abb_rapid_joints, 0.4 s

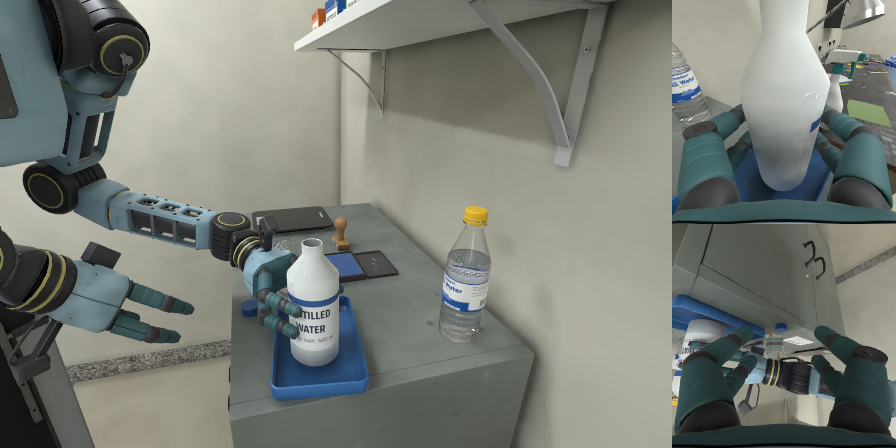R joints 45 25 -93 121 -140 47 95, 236 135 101, -3 71 -71, -100 -4 0, 63, tips 19 -40 130, 19 39 131, -19 40 131, -19 -40 131. L joints -39 -9 19 118 92 -36 -4, 403 259 93, 95 -24 -19, -25 -97 0, 57, tips 19 36 130, 19 -37 131, -19 -39 131, -19 38 131. Torso joints 862. Camera 640 -81 387, -47 80 -38, 86 51 0
T_ROB_R: MoveAbsJ [44.8,25.1,-92.9,120.9,-139.7,47.4,94.6], vmax, fine, tool0;
T_ROB_R: g_MoveTo 63.0;
T_ROB_R: Set_thumb [18.8,-39.8,130.4];
T_ROB_R: Set_index [18.6,39.4,130.6];
T_ROB_R: Set_middle [-18.6,39.9,130.8];
T_ROB_R: Set_ring [-18.6,-39.9,130.8];
T_ROB_L: MoveAbsJ [-38.6,-9.4,19.5,118.1,92.0,-35.6,-4.1], vmax, fine, tool0;
T_ROB_L: g_MoveTo 57.3;
T_ROB_L: Set_thumb [18.7,36.1,130.3];
T_ROB_L: Set_index [18.6,-37.5,130.9];
T_ROB_L: Set_middle [-18.6,-38.8,131.0];
T_ROB_L: Set_ring [-18.6,37.5,130.9];
Set_torso [862.1];

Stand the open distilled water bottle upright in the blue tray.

T_ROB_R: g_MoveTo 63.5;
T_ROB_R: Set_thumb [18.8,-40.0,130.4];
T_ROB_R: Set_index [18.6,39.7,130.6];
T_ROB_R: Set_middle [-18.6,40.3,130.8];
T_ROB_R: Set_ring [-18.6,-40.3,130.8];
T_ROB_L: MoveAbsJ [-38.0,-8.3,18.9,115.1,95.4,-34.7,-7.8], vmax, fine, tool0;
T_ROB_L: g_MoveTo 42.5;
T_ROB_L: Set_thumb [18.6,4.5,120.5];
T_ROB_L: Set_index [18.6,9.5,112.0];
T_ROB_L: Set_middle [-18.6,10.0,112.0];
T_ROB_L: Set_ring [-18.6,-10.2,111.9];
